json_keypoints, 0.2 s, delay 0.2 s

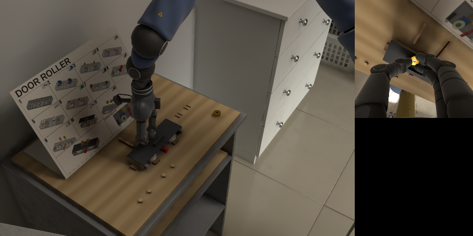R 474 -723 75, 1 1 -100, -71 -70 -1, 6, tips 0 -15 176, 15 13 177, -15 13 178. Base. Camera 956 55 1023, -44 -57 -69, -79 61 0
{"arm": {"points": [473.4, -724.0, 194.7, 483.6, -714.0, 74.8, 465.1, -732.3, 74.5], "thumb": [0.0, -15.2, 175.5], "index": [15.2, 13.3, 177.4], "middle": [-15.2, 13.2, 177.7]}, "base": [0.0, 0.0, 0.000]}

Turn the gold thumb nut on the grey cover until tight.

{"arm": {"points": [473.2, -723.3, 192.5, 483.9, -723.9, 72.6, 464.0, -722.7, 72.4], "thumb": [0.0, -12.0, 174.3], "index": [15.2, 10.6, 176.8], "middle": [-15.2, 10.8, 176.5]}}
